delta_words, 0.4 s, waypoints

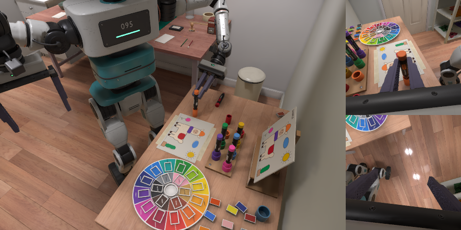R -377 423 438, 0 100 0, -81 0 -59, 128. L 97 632 777, -53 50 -69, -79 0 61, 19. Base. Camera 759, -2 70 72, 100 2 0

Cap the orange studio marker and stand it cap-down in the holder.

R right 0 L down 27 away 1 tipaway 1 tipright 1 close 19 B500500500
